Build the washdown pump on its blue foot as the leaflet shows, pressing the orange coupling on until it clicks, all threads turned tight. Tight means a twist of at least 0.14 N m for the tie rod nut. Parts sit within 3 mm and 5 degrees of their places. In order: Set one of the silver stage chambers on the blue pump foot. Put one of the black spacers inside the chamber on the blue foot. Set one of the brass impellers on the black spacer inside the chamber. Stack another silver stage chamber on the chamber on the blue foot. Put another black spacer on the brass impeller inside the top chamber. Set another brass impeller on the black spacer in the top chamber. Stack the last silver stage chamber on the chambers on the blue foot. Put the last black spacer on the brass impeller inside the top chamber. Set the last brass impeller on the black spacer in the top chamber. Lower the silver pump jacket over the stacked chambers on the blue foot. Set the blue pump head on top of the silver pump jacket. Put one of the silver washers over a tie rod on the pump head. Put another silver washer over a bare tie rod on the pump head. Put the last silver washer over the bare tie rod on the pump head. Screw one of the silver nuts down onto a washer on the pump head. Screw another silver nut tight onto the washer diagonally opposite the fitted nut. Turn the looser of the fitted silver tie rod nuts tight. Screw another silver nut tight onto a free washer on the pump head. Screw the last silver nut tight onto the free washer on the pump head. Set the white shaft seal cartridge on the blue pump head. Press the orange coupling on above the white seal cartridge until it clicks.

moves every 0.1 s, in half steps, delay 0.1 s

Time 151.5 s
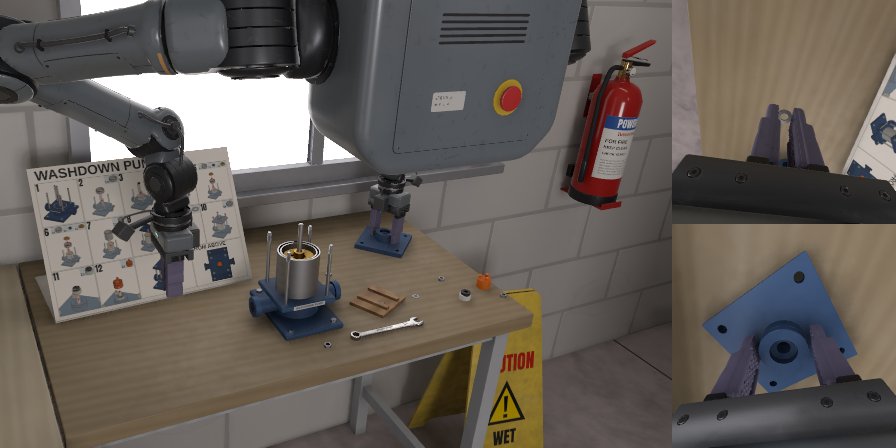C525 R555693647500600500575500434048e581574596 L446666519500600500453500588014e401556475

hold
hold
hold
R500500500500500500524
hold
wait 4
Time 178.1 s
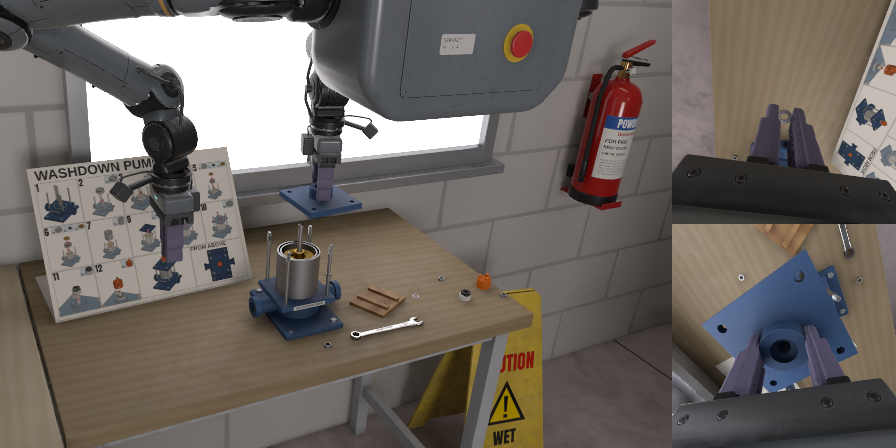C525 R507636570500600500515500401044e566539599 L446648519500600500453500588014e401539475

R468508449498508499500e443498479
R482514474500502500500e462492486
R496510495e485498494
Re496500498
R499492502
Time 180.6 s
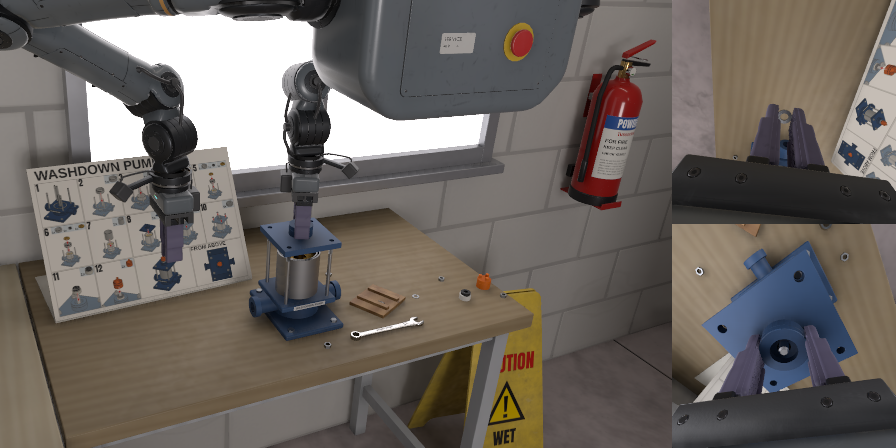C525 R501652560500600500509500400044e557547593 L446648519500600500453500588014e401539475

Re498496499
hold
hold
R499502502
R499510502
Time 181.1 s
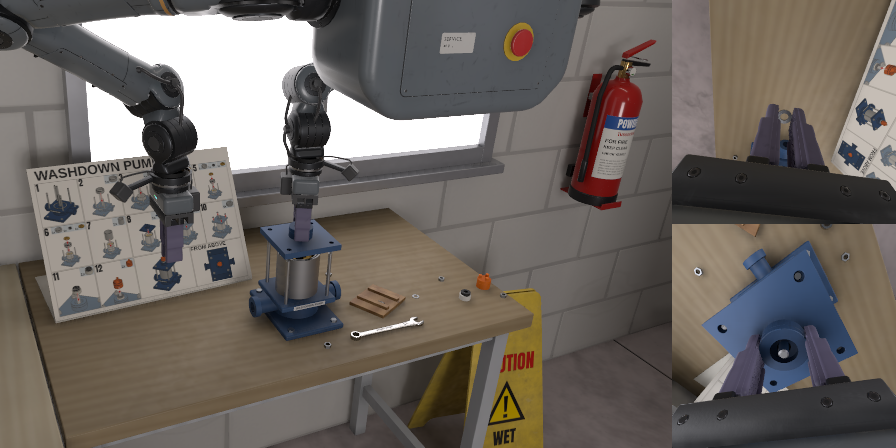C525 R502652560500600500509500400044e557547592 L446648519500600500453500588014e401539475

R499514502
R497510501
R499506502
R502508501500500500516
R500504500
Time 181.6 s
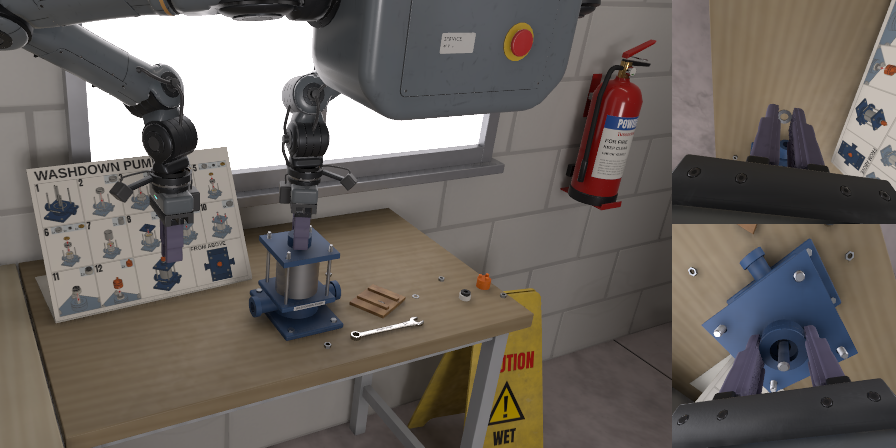C525 R501658560500600500509500400044e557550591 L446648519500600500453500588014e401538475

hold
hold
R502502501
hold
R502500501
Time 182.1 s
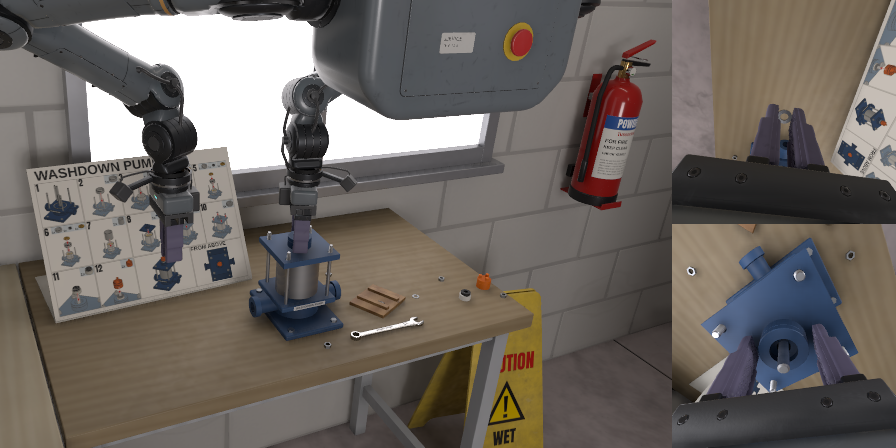C525 R501658560500600500509500400060e556550591 L446648519500600500453500588014e401539475

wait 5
R501500498
hold
hold
hold
R500480500e496480507 L514500508
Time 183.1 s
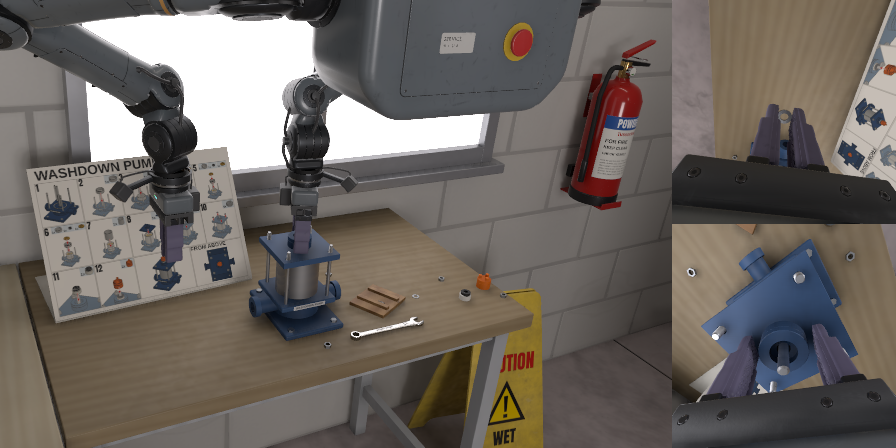C525 R501658560500600500509500400060e557550591 L446648519500600500453500588014e401539475

R502458501e502472513 L531498514
R512434507e516460522 L553496528
R528424511500500500468 L570498535
R557452521500494500500 L580498541
R581494527500490500500 L584496543
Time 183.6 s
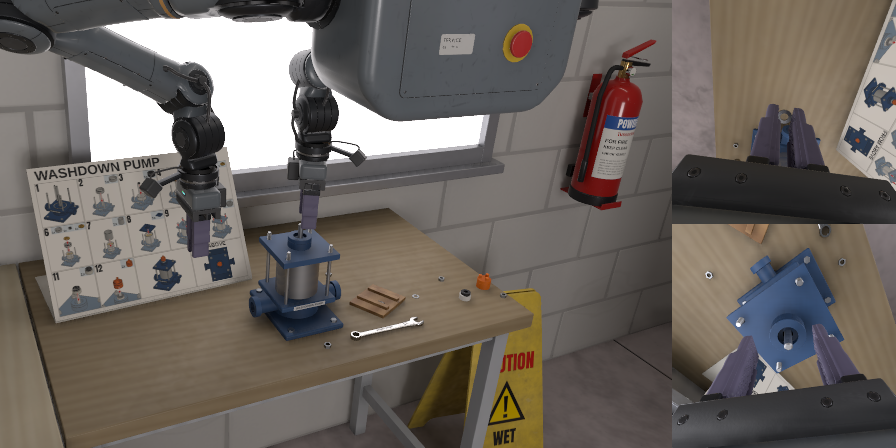C525 R508643562499600500510500401060e564540597 L461648527500600500453500588014e407543491

R587532528500490500500 L587496542
R582554528498492499500e570514513 L586496543e556518587
R581564527498492499500 L584498543e559514584
R581564527500492500500 L582498542
R581564527500492500500 L579502538
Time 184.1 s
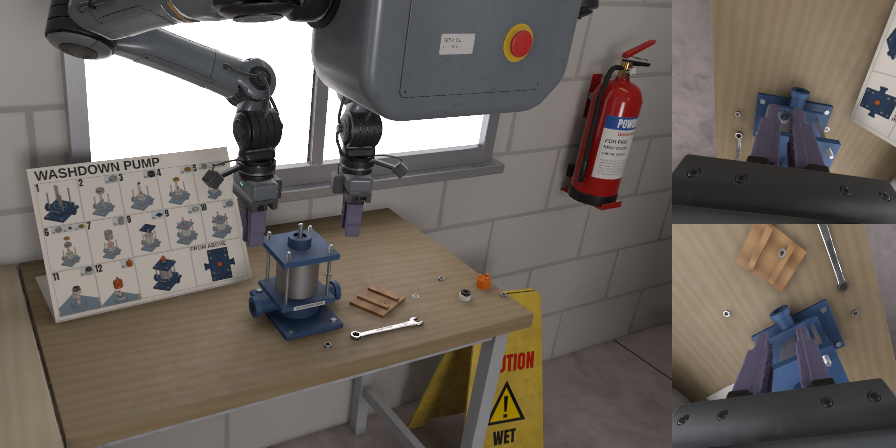C525 R531657570500600500519500402028e584544601 L485647539500600500453500588014e422549513

R579564526500492500500 L570506535
R578564528502492501500e574530489 L548510525
R579562526502492501500e575532483 L528512515
R577564525500492500500e575534479 L512508507
R576564527500490500500e561530478
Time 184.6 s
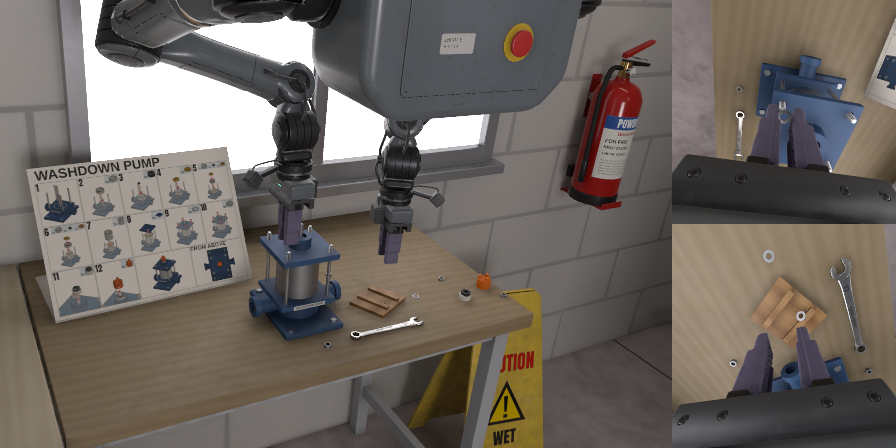C525 R553674578500600500526500404028e603553597 L496649545500600500453500588014e432553522

R573564525500492500500e555528477
R565560523500494500500e547528475
R548548517
R525534509
R508518502
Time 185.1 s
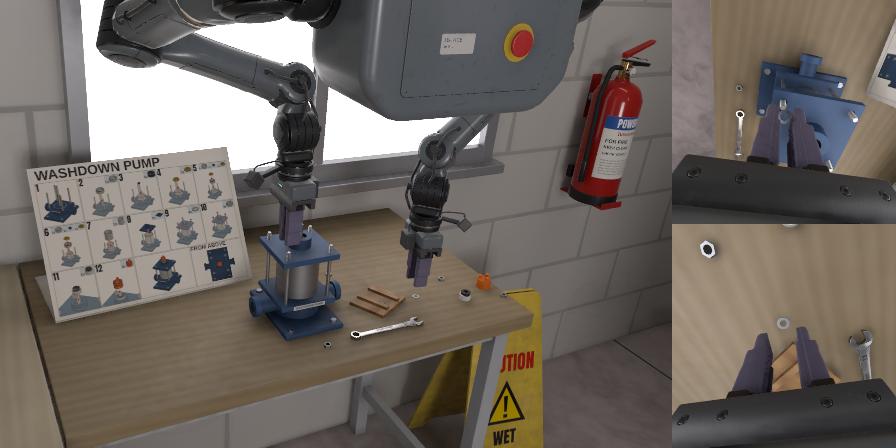C525 R567688583500600500531500405028e613558593 L497649545500600500453500588014e432553522

hold
hold
hold
L503512499
L505522498
L505524498
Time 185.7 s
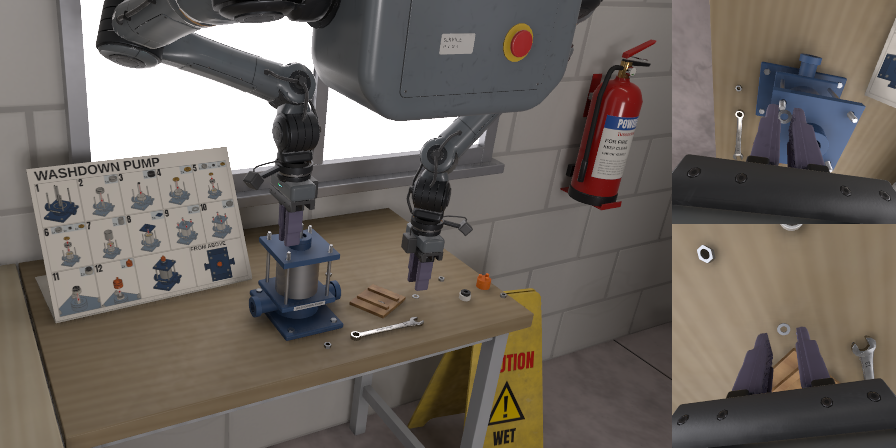C525 R568690583500600500531500405028e613560592 L497651544500600500453500588014e433554521

L502520501
R499500502 L497516501
L498510499
L500506500
hold
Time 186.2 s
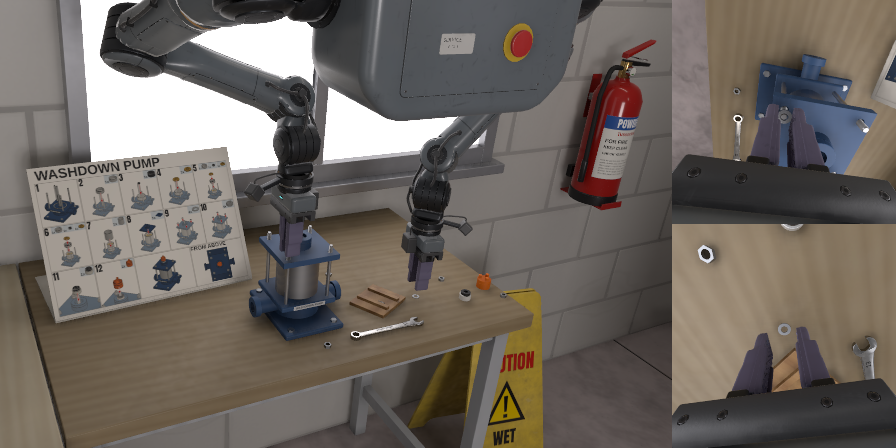C525 R568690583500600500531500405028e613560592 L497655544500600500453500588014e434556521

L500500500
hold
L500500500
L500508500
L500514500500500500510
L500510500
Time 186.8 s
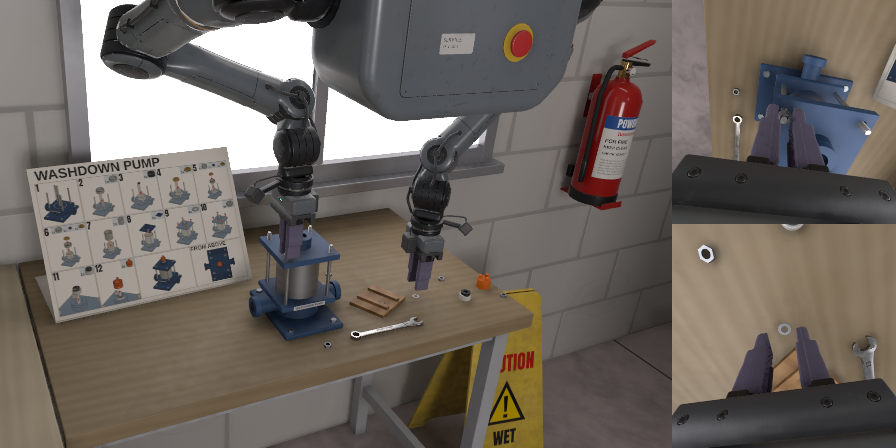C525 R568690583500600500531500405028e613560592 L497657544500600500453500588014e434557521

hold
L500500500
hold
hold
R500514500 L496482498
R502526501 L488464498500500500504
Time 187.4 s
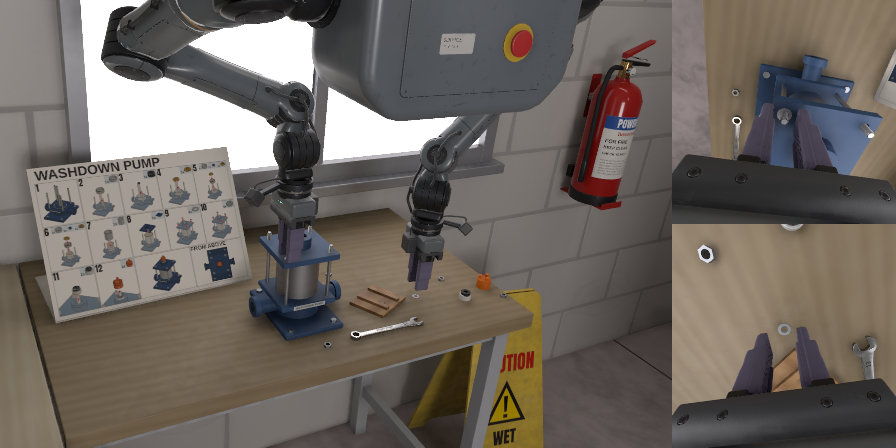C525 R568690583500600500531500405028e612560592 L497657544500600500453500588024e434557521

R500528500 L461456493e462464486
R500522500 L434458483e442458469
R498520499 L410470477e431462447
R500518500500500500483 L401488472e429470433
R500510500 L400498474
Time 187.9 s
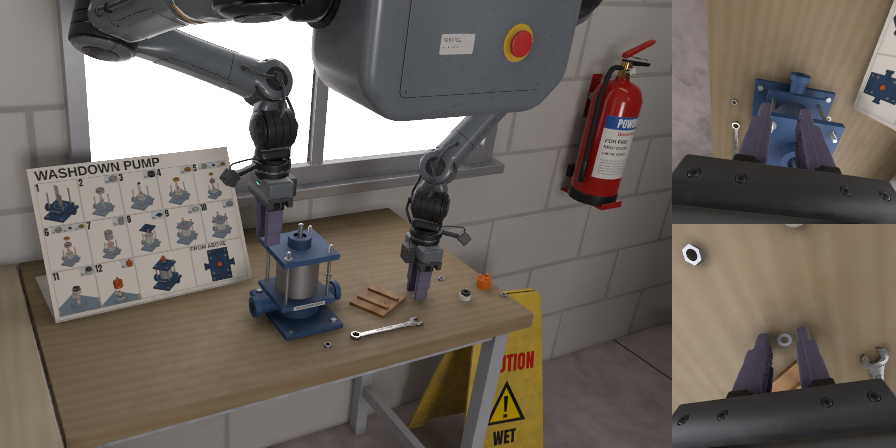C525 R568697583500600500531500405028e610564590 L481647540500600500453500588028e418547510

L401502477
L400504474
L399504473
L402504475e465474429
L412504478e473474440
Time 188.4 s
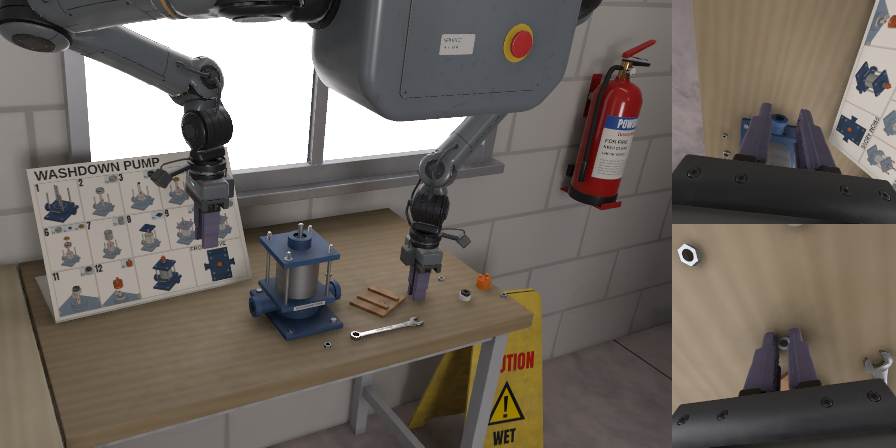C525 R568697583500600500531500405014e610564590 L453648533500600500453500588028e405541488

L434502483
L456500488
L480500496
hold
L500500500
